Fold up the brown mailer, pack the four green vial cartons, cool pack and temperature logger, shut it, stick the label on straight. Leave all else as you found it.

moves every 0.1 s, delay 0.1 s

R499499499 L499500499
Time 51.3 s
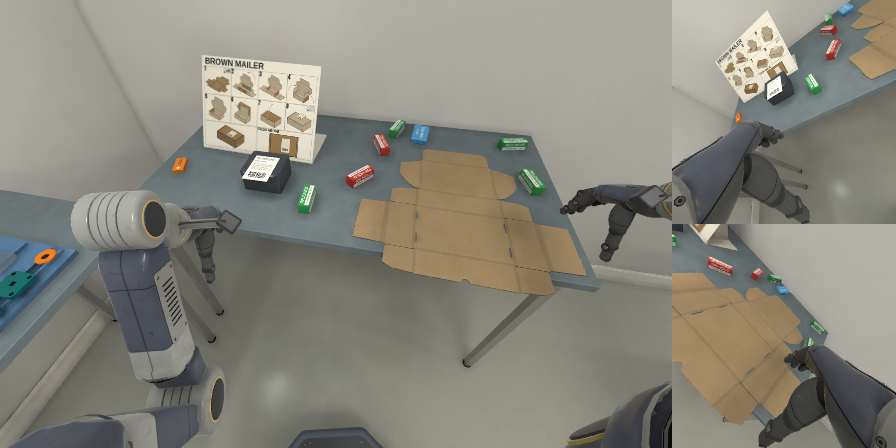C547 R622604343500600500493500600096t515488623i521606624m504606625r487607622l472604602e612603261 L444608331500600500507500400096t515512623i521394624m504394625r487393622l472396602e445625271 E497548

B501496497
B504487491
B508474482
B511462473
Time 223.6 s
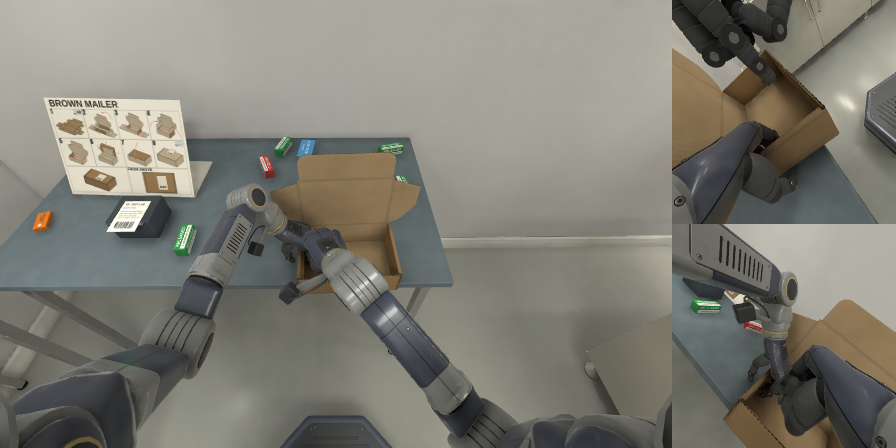C550 R489635339481595526462468587000t521544580i517549625m506544574r490540566l478539560e559631256 L476665356491600500400491496027t515474624i521432625m504432625r487432621l473430609e439617285 E500550

R552491503498487496500
R552494503498487496500
R552494504498487496500
R552495505498487496500
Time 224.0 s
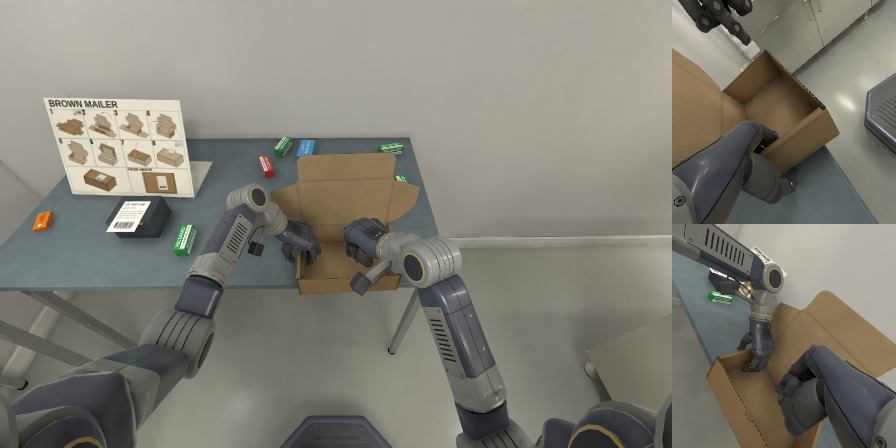C550 R515631341482596519442474577000t521544580i517548624m506544574r490540566l478539560e562631251 L476665356491600500400491496028t515474624i521431626m504432625r488431621l473430609e438616285 E500550

R552496508498487496500
R552496510498487496500e525491525
R551496511498487496500
R548497510498488496500
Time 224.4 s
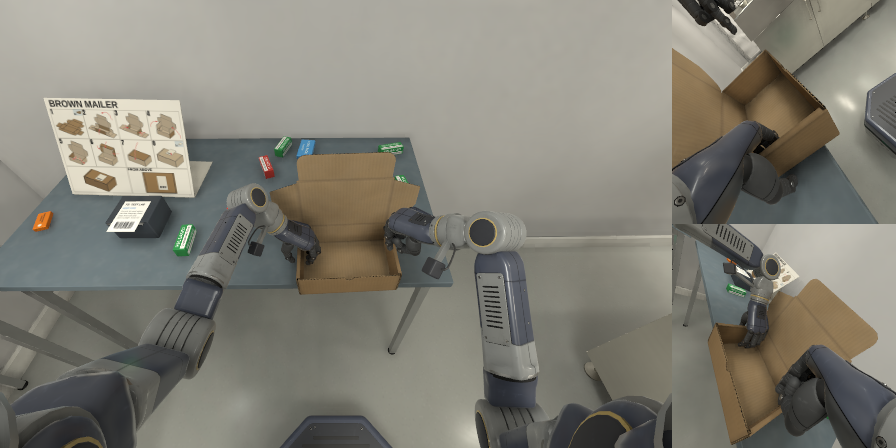C550 R535629345484598514429479567000t521544580i517548624m506544574r490540566l478539560e568629258 L476665356491600500400491496028t515474624i521431626m504432625r488431621l473430609e438617285 E500550

R529498506498493498500
hold
R499499499
hold
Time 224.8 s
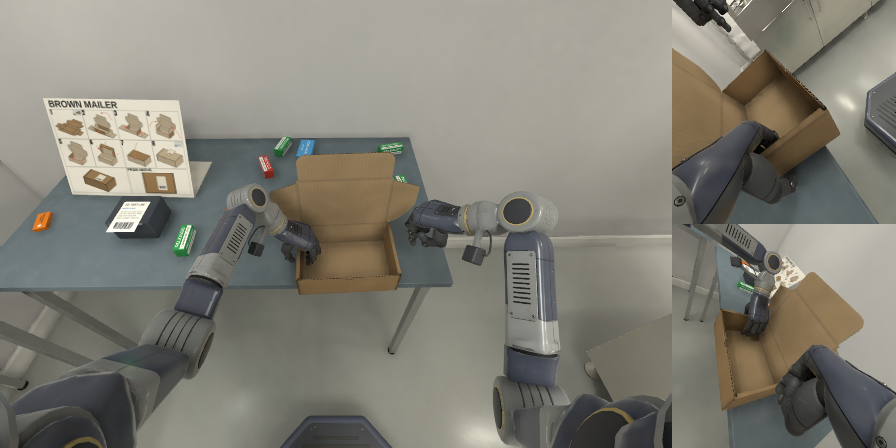C550 R545629347485598511423482561000t521544580i517548624m506544574r490540566l478539560e575626265 L475665356491600500400491496028t515474624i521431626m504432625r488431621l473430609e438617284 E500550

hold
hold
R500501499 L500499499
L499498498
hold
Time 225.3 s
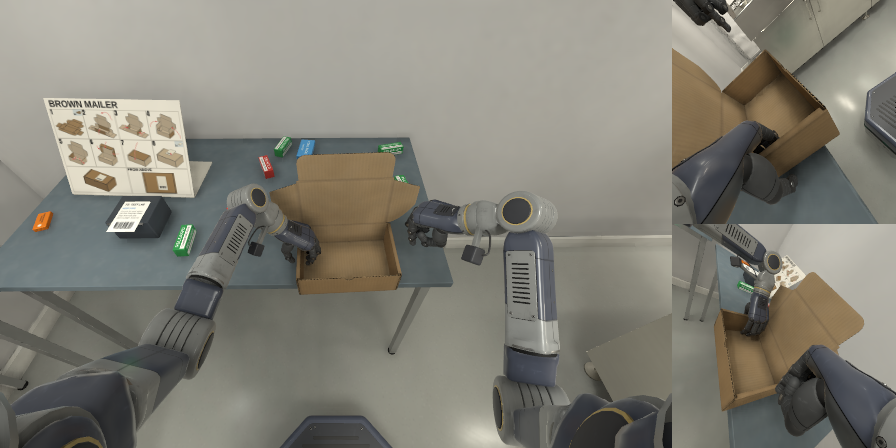C550 R545629347486598511423482561000t521544580i517548624m506544574r490540566l478539560e575626265 L475665356491600500400491496028t515474624i521431626m504432625r488431621l473430609e438617284 E500550

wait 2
Ri500498500
Rt499500508i499507502m500500504r500500501
Rt498492529i499527505m499502520r500498513l501498505
Rt496468542i501541503m498523541r499510539l500501527
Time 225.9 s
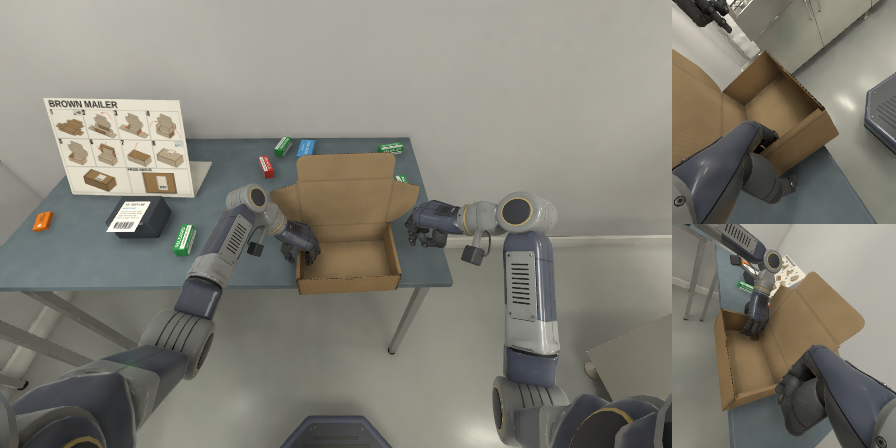C550 R545629347486598511423482561000t521544585i517552626m506543577r490540567l478538560e575626265 L475664356491600500400491496028t515474624i521431626m504432625r488431621l473430609e438617284 E500550

Rt495450533i503544499m498555544r497547553l497526546
Rt497456514i505528497m499552528r498564539l493556539
Rt498474500i503518496m500534508r499546515l494562513 L500500499
Rt499489497i502510497m500516499r500520499l498535496
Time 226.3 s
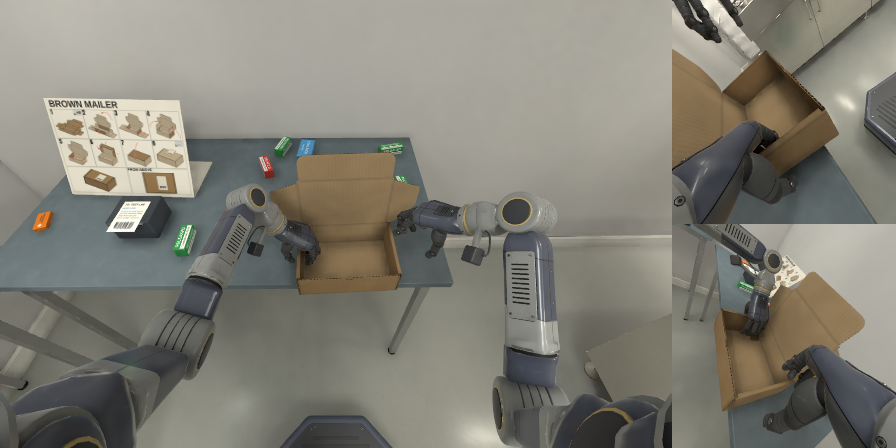C550 R545629347486598511423482561087t516495625i520599626m504595626r487591624l473578611e575626265 L475664356491600500400491496028t515474624i521431626m504432625r488431621l473430609e438617284 E500550

Rr500511498l501512495
Rl500507496
Rt500499500m500502500
Rl500503499
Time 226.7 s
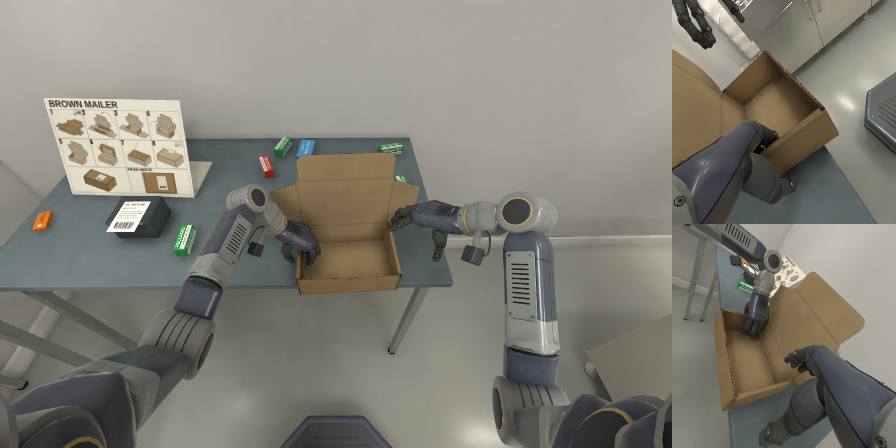C550 R545629347486598511423482561096t515488623i521606624m504605625r487606622l472601604e575626265 L475665356491600500400491496028t515474624i521431626m504432625r488431621l473430609e438617284 E500550

hold
hold
R508497503500505500500t500502500i500497501m500498500r500498500l500499501 L500497496509500496500t500499500i500503499m500501500r500501500l500501500
R516495508500511500500t500509501i500486501m500489500r500490500l500493503 L500494494518501492500t500498500r500502500l500502500
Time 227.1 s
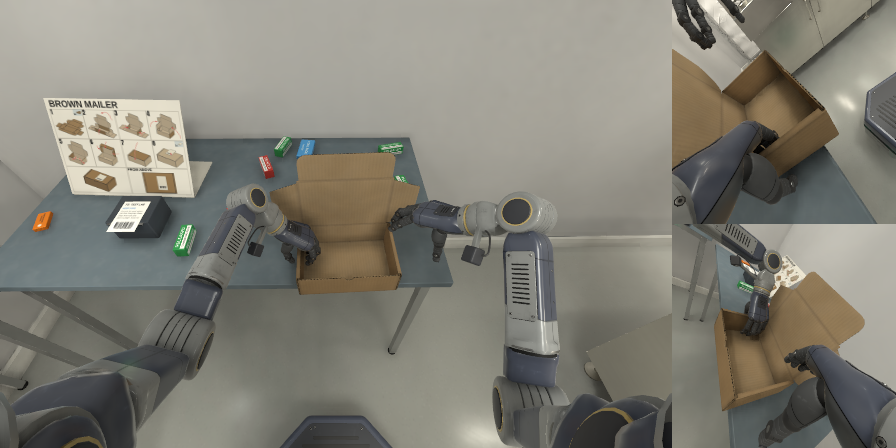C550 R545629347486598511423482561096t515488623i521606624m504607625r487607622l472603603e575626265 L475665356491600500400491496028t515474624i521431626m504432625r488431621l473430609e438617284 E500550

R519493509501514500500t500513501i500484501m500487500r500488500l500491505 L500493492521501491500t501492499i500505499m500502500
R519493509501514500500t500515501i500488500m500488500r500489499l500494503 L500493493521501491500t500499500i501500500m501500500
R519494510500514500500t500513500i500489500m500488500r500489500l500493503 L500494494521501491500t500494499i500503500m500502500
R518494510500513500500t500511500i500495500m500488500r500488500l500489502 L500494495519500491500t500501500i500499500m500501500r500505500l499505500
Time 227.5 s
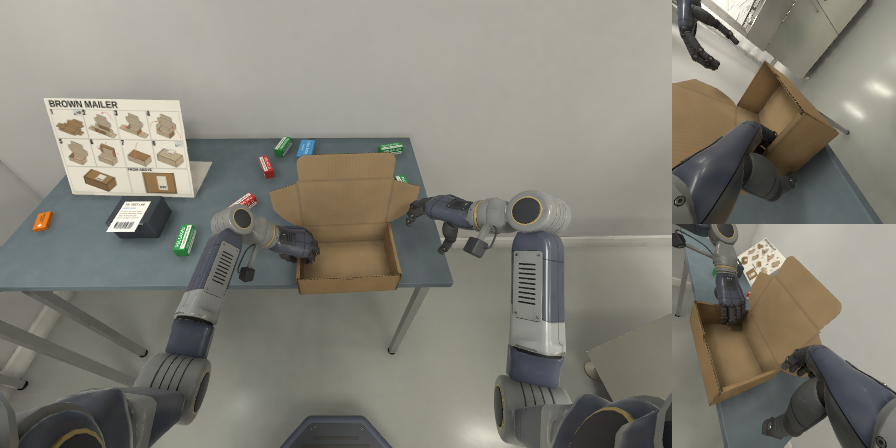C550 R552627351488598514435482574076t515501624i521590625m504594625r488594622l472595607e575626265 L476662355503596529400505496020t516470624i521436625m504433625r488433621l473432609e438626268 E500550

R511496506t500506500i500495500m500495500r500495500 L499496497512500495500t500495499i500503500m500502500
R504498501500502499500t500501500i500500499r500495500 L499499498t500499501i500503500m500505500r500505500l500505500
Rt500504500i500497500m500499500 L500500499r500505500l500505500
Rt500501500i500498500m500497500 Lt500499501i500504500m500505500r500505500l500505500
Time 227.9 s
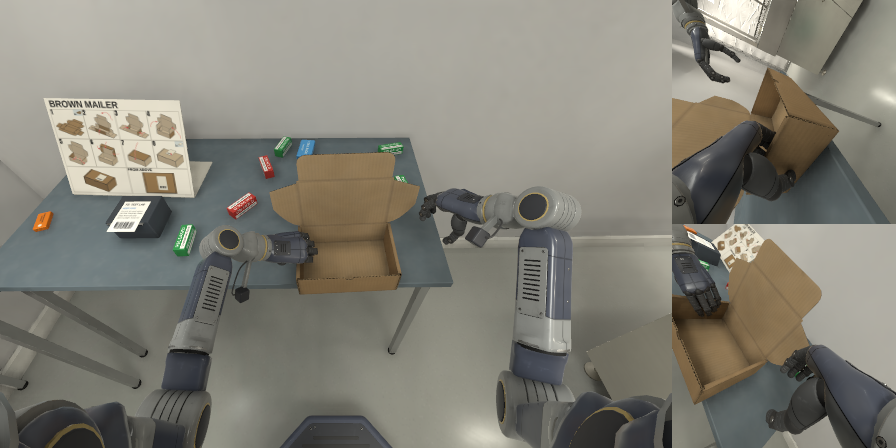C550 R558625355490598515444482581058t515511624i521583625m504585625r488584622l472584609e576625266 L476660354510588546401513498015t515467624i521438625m504437625r488439622l472437609e441629259 E500550

Rt500505500i500496500m500498500 Lt500497500m500505500r500505500l500505500
Rt500499500i500499500m500498500 Lt500496500i500504500m500505500r500505500l500505500
Rt500499500i500501500m500499500 Lt499500500i500504500m500505500r500501500l500505500
Li500504500m500505500r500499500l500499500
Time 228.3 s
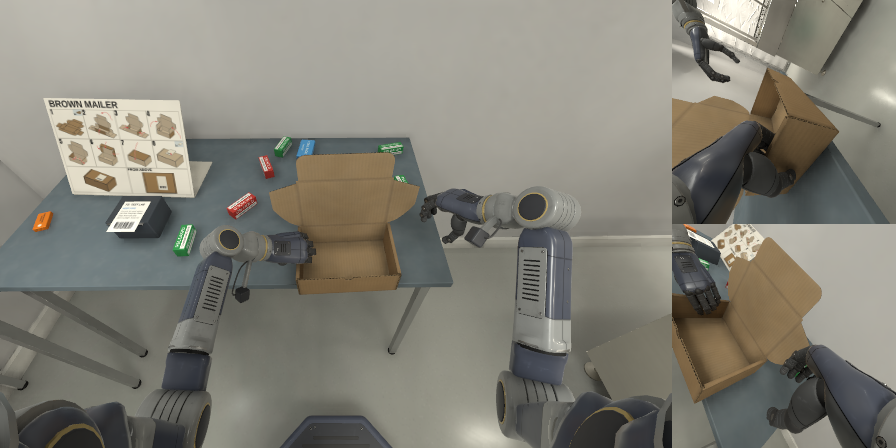C550 R558625355490598515444482581053t515513624i521580625m504582625r488582622l472584609e576625266 L476660354510588546401513498009t515466625i521442625m504443625r487444622l472443609e440629259 E500550

Li500504500m500505500
Lt500497499i500501500m500501499r500501500l501501500
Lt501490498i500502499m500501499r500502499l500501500
Lt502483495i500505498m500503498r500503499
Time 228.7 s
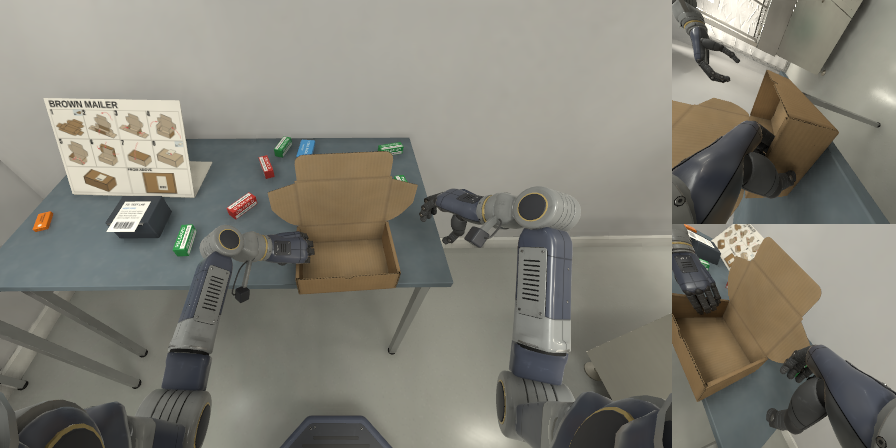C550 R557625355490598515444482581054t515512624i521581625m504581625r488582622l472584609e576625266 L476660354510588546401513498008t515468625i521445625m504445626r487443622l472443609e440629259 E500550

Lt502481494i499508497m501505498l500501500
Lm501506497l501502499
Li499509496r501502499
L500499501
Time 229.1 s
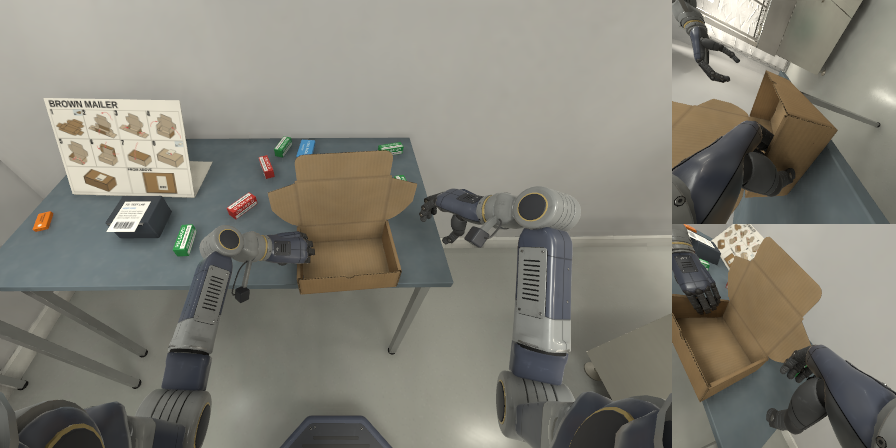C550 R558625355490598515444482581054t515512624i521581625m504581625r488582622l472584609e576625266 L476660354510588546401512498005t515465624i520445625m504445625r487444621l473444609e440629259 E500550

L500499513500500499500t501483494
L500500525500501499500i500509497
L499500531
L499499531500501500500l499500500
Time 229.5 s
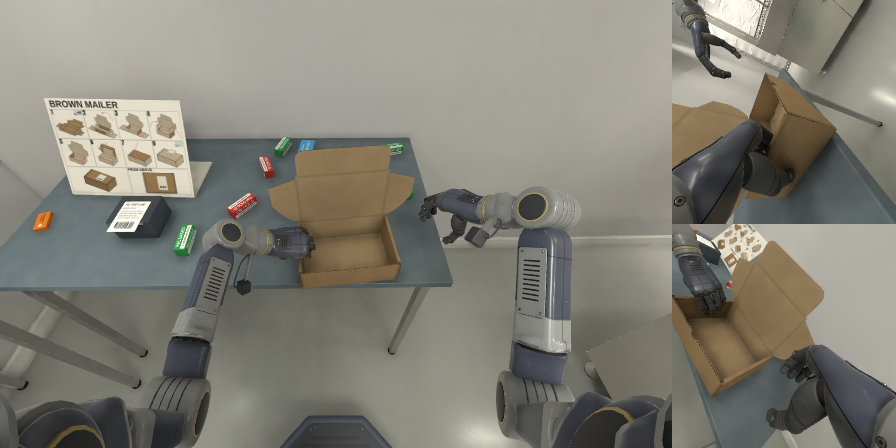C550 R558625355490598515444482581054t515512624i521581625m504581625r488582622l472584609e576625266 L476660362511588546401513499005t516464624i521445625m504445625r488445621l473444609e438626268 E500550

L499499530500502500500
L499500530
L499500531501501500500
L500499528t501488496i499507497m500505498r500501500l501501500
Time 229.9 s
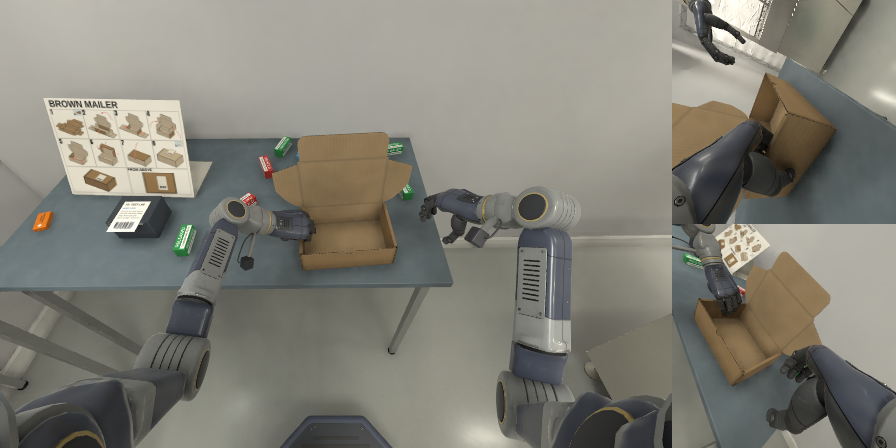C550 R558625354490598515444482581054t515512624i521581625m504581625r488582622l472584609e576625266 L476660374512588545401513501004t516464624i521445625m504445625r488445621l472444609e437620279 E500550

L499499517t500496499i500502499m500502499r500501500l501500500
Lt500501500i500499500m500499500r500499500l500499500
L500499499t500502500i500498500m500498500r500498500l499498500
Lt500503500i500497500m500497500r500496500l499496500
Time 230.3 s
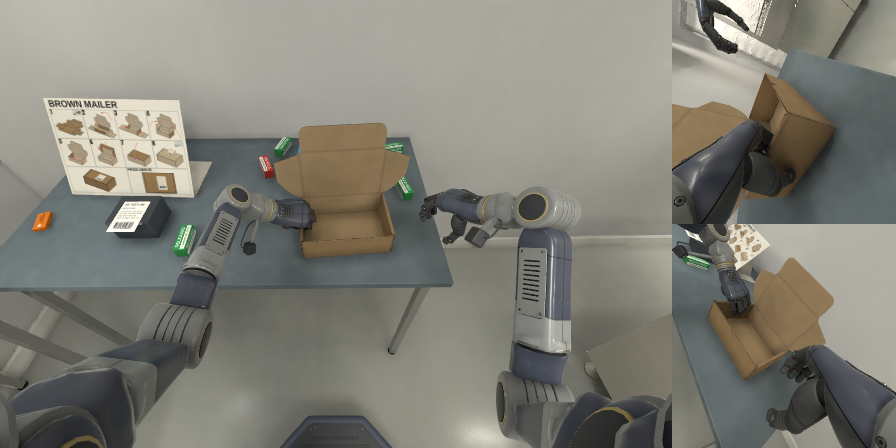C550 R558625354490598515444482581054t515512624i521581625m504581625r488582622l472584609e576625266 L475660382512588545401513502007t516466624i521444625m504444625r488444621l473443609e438615287 E500550

Lt500504500i500496500m500496500r500495500l499495500
Lt500509500i500489500m500489500r500491500l501491500
Lt500506500i500491500r500491500l500491500
Ll500492500
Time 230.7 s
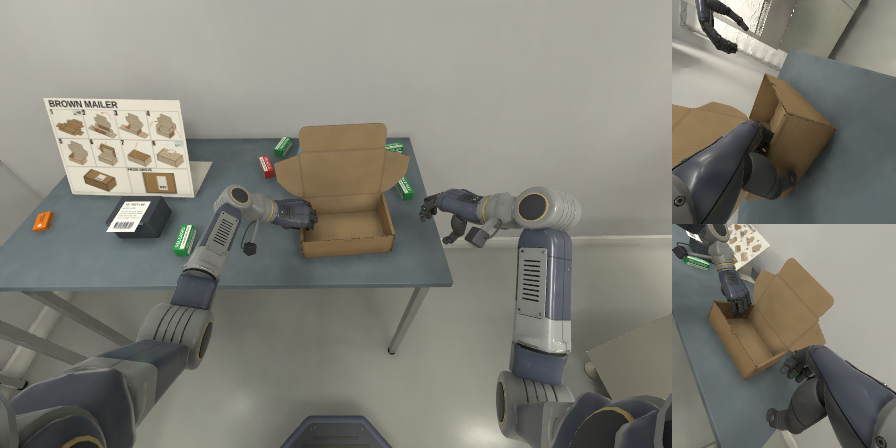C550 R558625354490598515444482581054t515512624i521581625m504581625r488582622l472584609e576625266 L476660382512588545401513502018t515471624i521438625m504438625r488438621l472437609e438615287 E500550

Ll500496500
hold
hold
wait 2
L499497499r499499500
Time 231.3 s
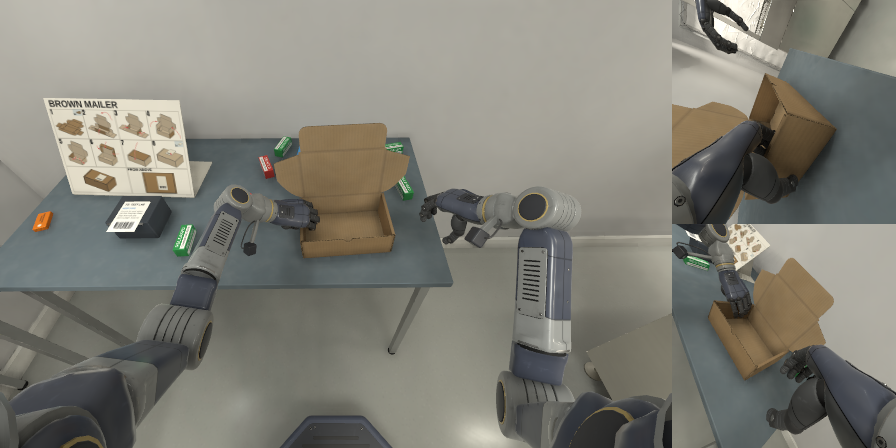C550 R558625354490598515444482581054t515512624i521581625m504581625r488582622l472584609e576625266 L476660382512588546401513502028t515475624i521432625m504432625r488432621l473429609e438615287 E500550

L498484498
L496469497
L497458494
L499454493499499499500t500504500i500496500m500496500r500496500l500496500
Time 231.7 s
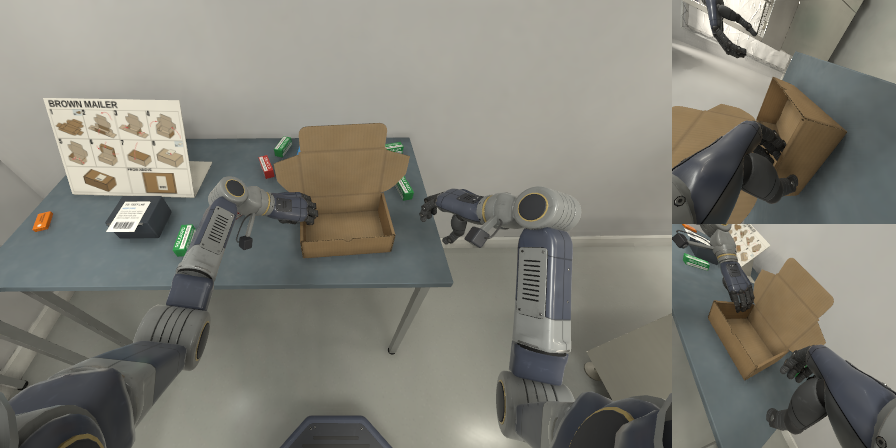C550 R558625354490598515444482581054t515512624i521581625m504581625r488582622l472584609e576625266 L474651381512588546401513502028t515475624i521432625m504432625r487431621l473429609e437615286 E500550

L498462493496491497500t500512500i500488500m500487500r500488500l500488500
L496472493493482495500t500512500i500488500r500488500l500490500
L493482488491478494500l500493500
L489486484491477493500l500497500
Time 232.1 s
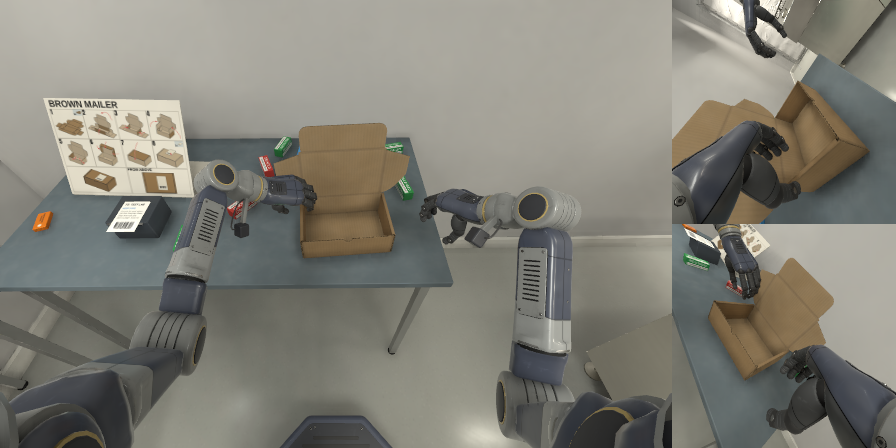C550 R558625354490598515444482581054t515512624i521581625m504581625r488582622l472584609e576625266 L473636378509591541403517483050t515485625i521421625m504420626r487420621l473419609e435616284 E500550

L487489482491477493500l500498500
L487490482491477494500
L487491482491477494500
L487491482492477494500
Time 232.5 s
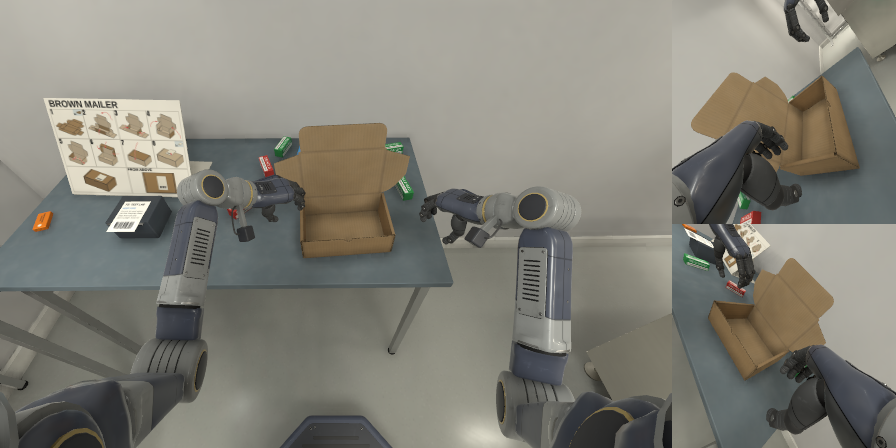C550 R558625354490598515444482581054t515512624i521581625m504581625r488582622l472584609e576625266 L467631369505595530420522444053t515487624i521419625m504419626r487418621l473416609e437623274 E500550

L487491482491477494500
L486491481491477493500
L486492481491477494500
L487492483492479494500
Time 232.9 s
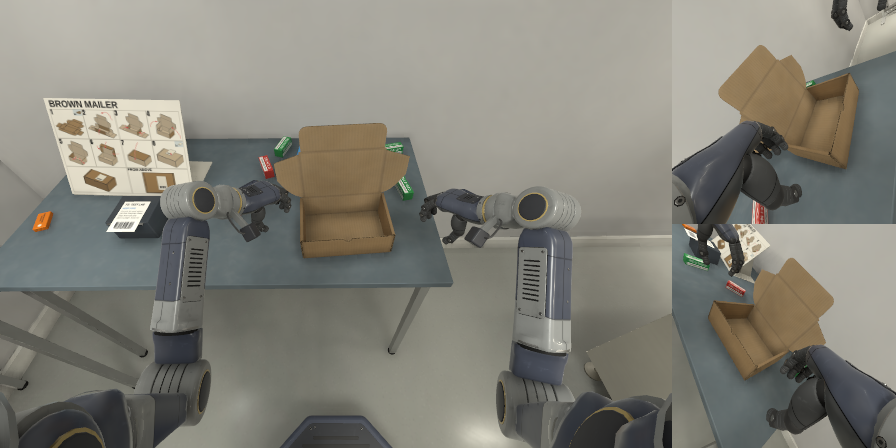C550 R558625354490598515444482581054t515512624i521581625m504581625r488582622l472584609e576625266 L461628361506598520447520418053t515487624i521419625m504419626r487418621l473416609e440626268 E500550

L492494490495487496500
L498498496
hold
hold
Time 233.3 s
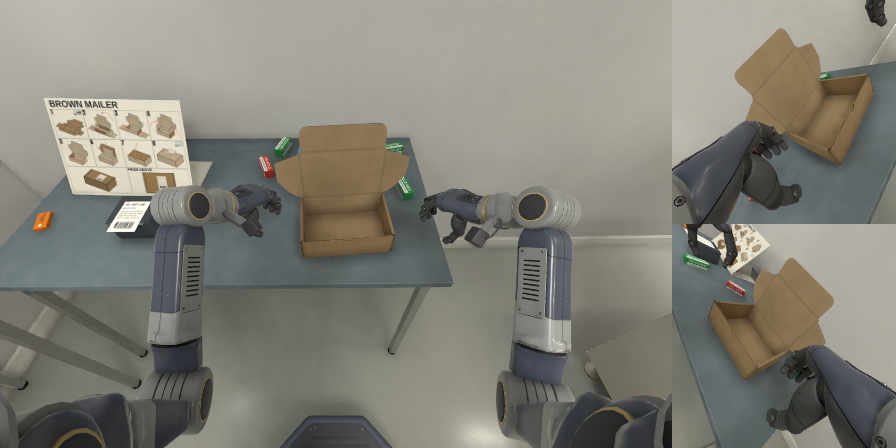C550 R558625355490598515444482581054t515512624i521581625m504581625r488582622l472584609e576625266 L459627358508598516458518411053t515487624i521419625m504419626r487418621l473416609e440627266 E500550

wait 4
R500499499
hold
hold
R515489486502504501500 L486504495503494499500
R531479473503507501500 L472509491507488497500
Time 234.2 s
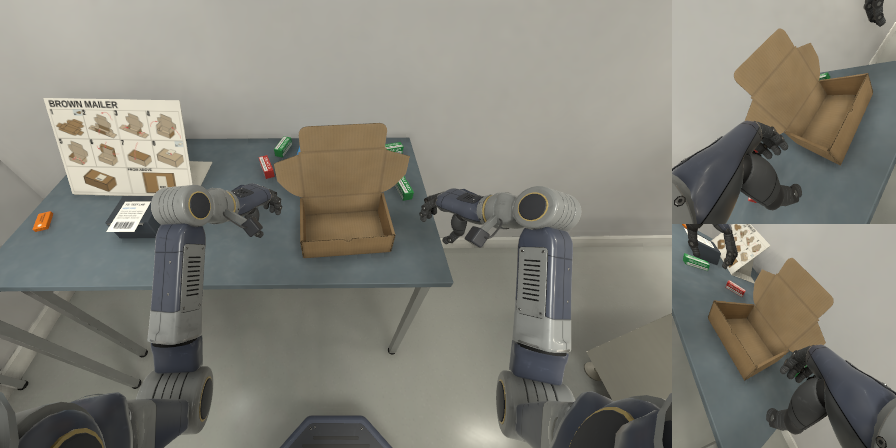C550 R558625354490598515445482581054t515512624i521582625m504581625r488582622l472584609e576625265 L459627358508598517458519411053t515487624i521419625m504419626r487418621l473416609e441628264 E500550

R537475467503508502500 L466511488509486497500
R537475467503508502500 L469510489508487497500
R537476469503508501500 L481507494505492498500
R537476470503508501500
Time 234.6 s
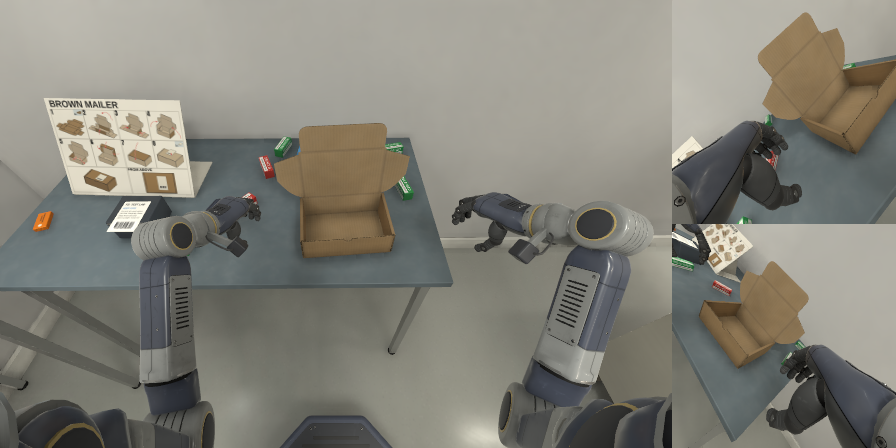C550 R575614341490597522456476586054t515512624i521582625m504581625r488582622l472584609e577627260 L446631355508595529477530408053t515487624i521419625m504419626r487418621l473416609e444631251 E500550

R537476470503508501500
R537476469503508502500
R537476468503508502500
R534477470502508501500e519493496
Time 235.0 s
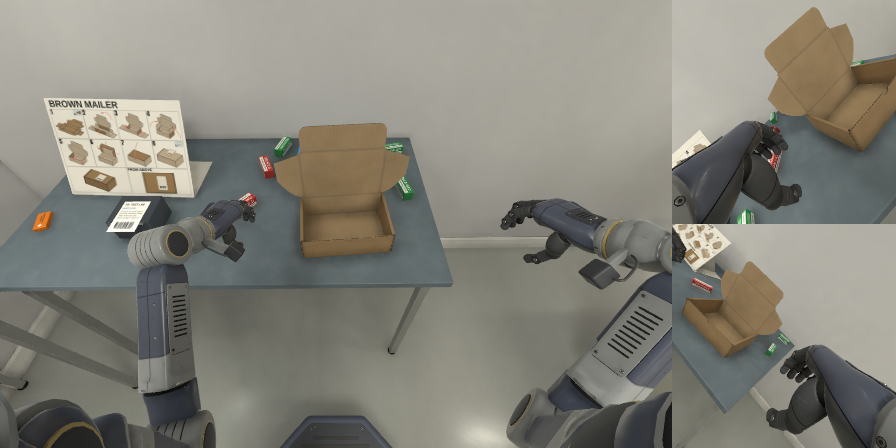C550 R591604329490595528468470590054t515512624i521582625m504581625r488582622l472584609e582625258 L445632355507595530478531408053t515487624i521419625m504419626r487418621l473416609e444631251 E500550

R521485481501505500500
hold
hold
hold
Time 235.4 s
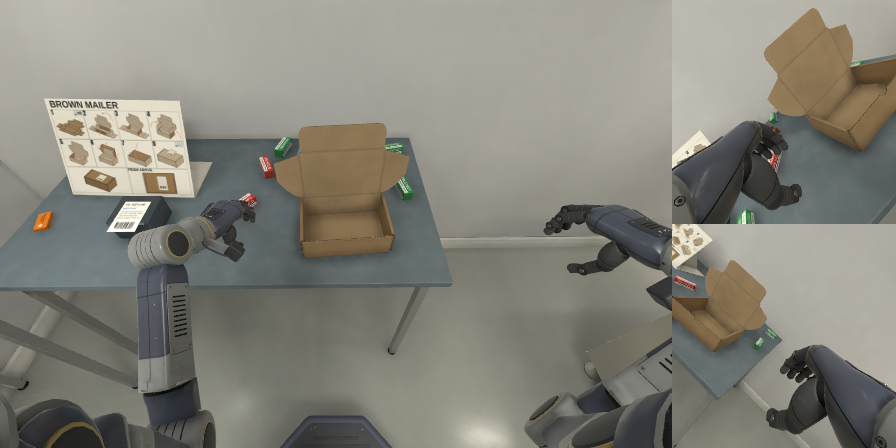C550 R599599323492595530473468591054t515512624i521582625m504581625r488582622l472584609e586624258 L445632355507595530478531408053t515487624i521419625m504419626r487418621l473416609e444631251 E500550

hold
hold
B501500500
B506501500
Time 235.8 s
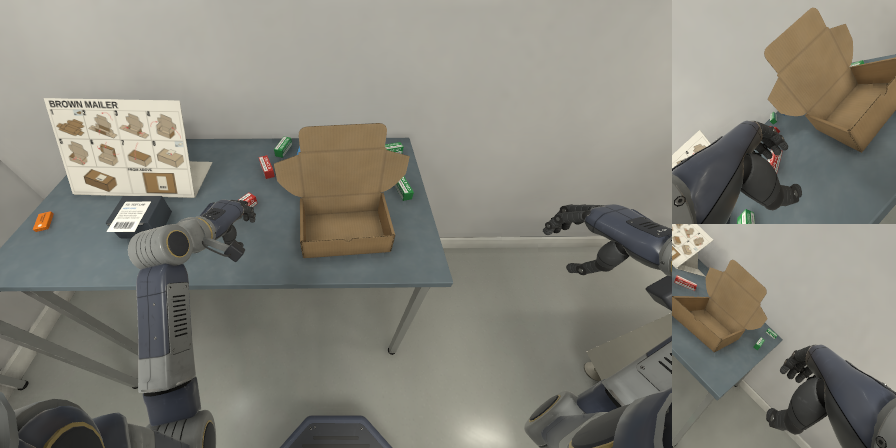C550 R599599323492595530473469591054t515512624i521582625m504581625r488582622l472584609e586624258 L445632355507595530478531408053t515487624i521419625m504419626r487418621l473416609e444631251 E500550

B513503500
B519505500
R498500502500500500500 B525506500
B532507500
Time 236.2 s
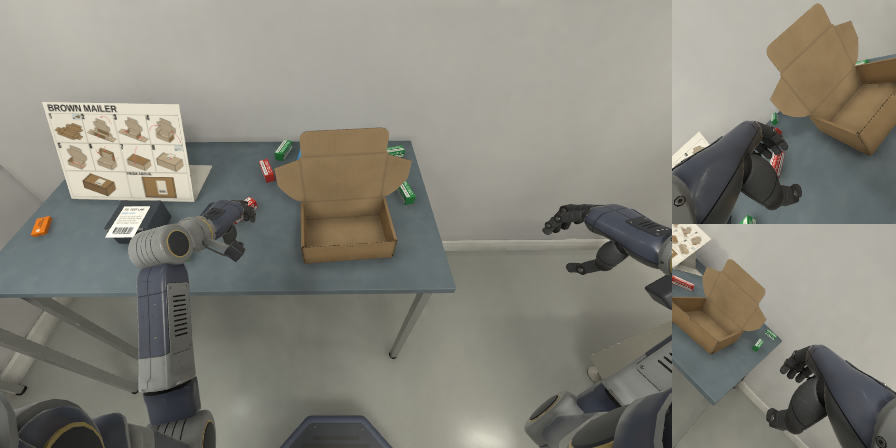C550 R599599323491595530473469591054t515512624i521582625m504581625r488582622l472584609e586624258 L445632355507595530478531408053t515487624i521419625m504419626r487418621l473416609e444631252 E500550

B537509500
B542510500
B547511500
B551512500
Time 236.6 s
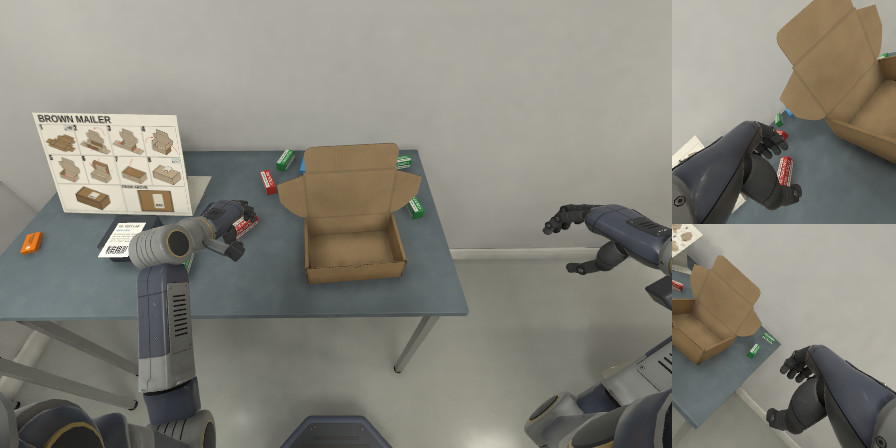C550 R599599323491595530473468591054t515512624i521582625m504581625r488582622l472584609e586624258 L445632355507595530478531408053t515487624i521419625m504419626r487418621l473416609e444631252 E500550

B554513500
B557513501
B559513501
B560514500
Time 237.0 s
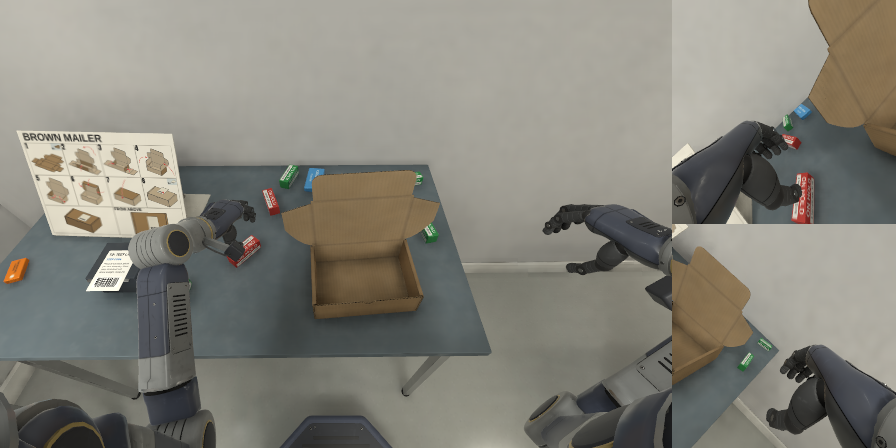C550 R599599323491595530473469591054t515512624i521582625m504581625r488582622l472584609e586624258 L445632355507595530478531408053t515487624i521419625m504419626r487418621l473416609e444631251 E500550

B561515500
B562515500
R499499499 B561514500
B560514500
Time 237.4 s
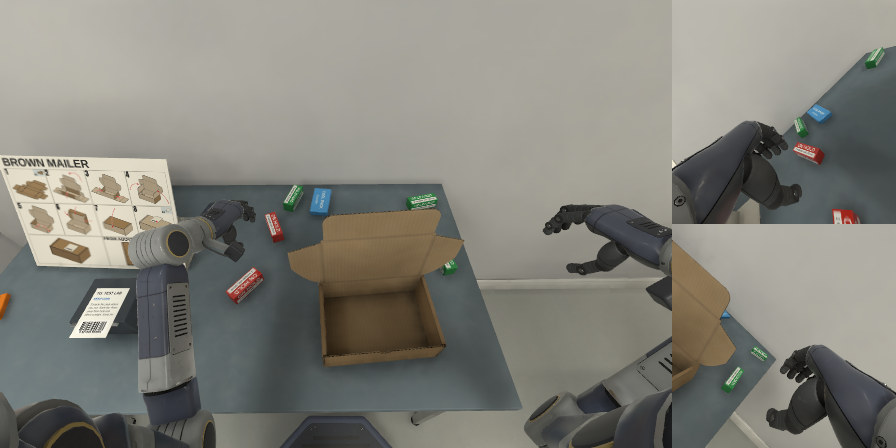C550 R599599323492595530473469591054t515512624i521582625m504581625r488582622l472584609e586624257 L445632355507595530478531408053t515487624i521419625m504419626r487418621l473416609e445631251 E500550

B558513500
B555512500
B551512501
B547512501
